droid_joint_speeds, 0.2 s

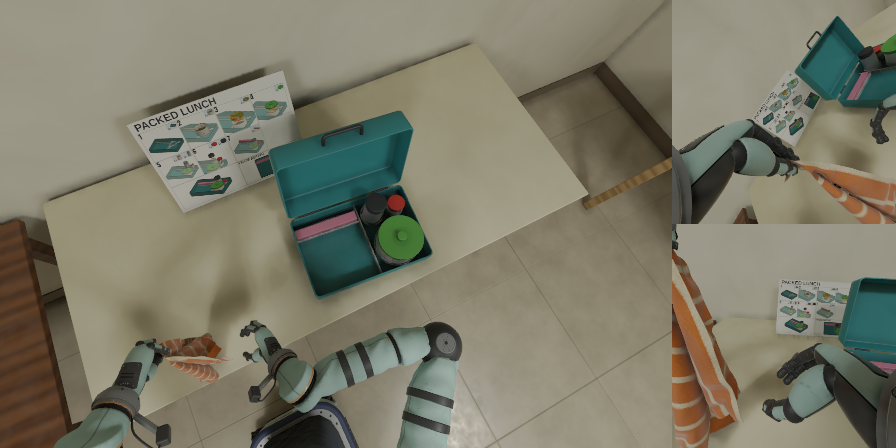R joints 76 67 -60 136 60 -81 149, 497 -79 946, 19 63 -75, 95 -30 -1, 32, tips 13 18 104, 17 62 105, 4 63 105. L joints 88 41 -31 109 98 -121 86, 540 44 1096, 16 -8 -98, -89 41 -18, 0, tips 12 -36 106, 21 -41 105, 4 -39 106. Torso joints 172. Base. Camera 426 -231 1823, 27 -18 -95, -44 -90 5

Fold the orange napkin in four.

[0.10, -0.67, -0.18, 0.14, 0.09, -1.42, 1.30, 0.67, 0.000, 0.000, 0.000, 0.003, -0.005, -0.002, 0.000, 0.000, 0.000, 0.01, 0.00, 0.00, 0.00, 0.01, 0.00, 0.01, 1.00, 0.000, 0.000, 0.000, 0.000, 0.000, 0.000, 0.000, 0.000, 0.000, -0.001, 0.000, 0.000, 0.00]
